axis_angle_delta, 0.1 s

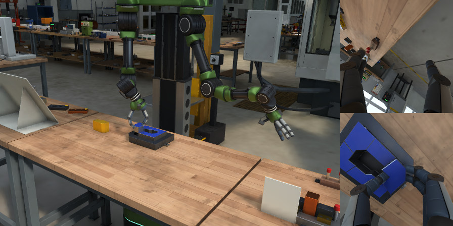R 395 58 983, 18 10 -98, 67 -74 5, 31, tips 0 -24 145, 12 26 146, -12 24 146. L 247 825 1026, 19 62 -77, -83 -32 -46, 126, tips 0 75 145, 12 -74 147, -12 -74 147. Base. Camera 1803 992 1621, -84 -44 -32, -47 88 2

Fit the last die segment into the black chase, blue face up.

right position: 0.0 0.0 -1.5; rotation: 0.35 0.75 -0.56 0.1; gripper: 1.7; thumb: 0.0 2.5 -1.0; index: 0.0 -2.3 -0.7; middle: 0.0 -2.3 -0.9
left rotation: 0.28 -0.96 -0.01 0.1
base: 0.0 0.0 0.0
